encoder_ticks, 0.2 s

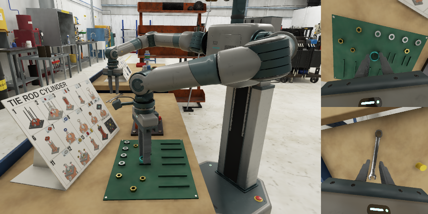R joints 109 82 -124 95 -89 74 -29, 484 -627 45, 0 0 -100, -66 76 0, 34. L joints 90 31 -105 86 -89 75 -135, 673 185 32, 0 0 -100, -17 -98 0, 34. Torso joints 634. Base. Camera 962 745 430, -50 -80 -33, -85 53 1
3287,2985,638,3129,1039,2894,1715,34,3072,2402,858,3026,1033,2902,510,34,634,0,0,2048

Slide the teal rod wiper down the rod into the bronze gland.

3286,2986,637,3129,1039,2894,1715,34,3124,2388,881,3077,1066,2952,567,24,634,0,0,2048
